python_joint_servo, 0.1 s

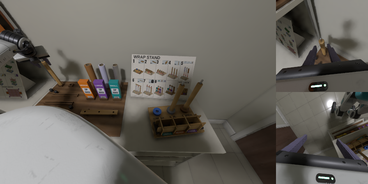R joints -1 116 21 111 -58 97 -152, 340 -390 311, 0 0 -100, 0 100 0, 128. L joints 113 111 -97 79 -130 69 43, 256 885 220, 21 67 -71, 96 -29 0, 45. Torso joints 354. Base. Head 34 45. Camera 137 45 525, 59 39 -71, 56 -83 0
right.servo_j([-0.018, 2.030, 0.368, 1.938, -1.014, 1.697, -2.648])
right.gripper.move(0.128)
left.servo_j([1.975, 1.937, -1.690, 1.385, -2.277, 1.203, 0.743])
left.gripper.move(0.045)
torso.move(0.354)
base.move(0.000, 0.000, 0.000)
head.move(0.593, 0.786)

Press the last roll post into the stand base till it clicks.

left.servo_j([1.967, 1.908, -1.737, 1.310, -2.258, 1.130, 0.742])
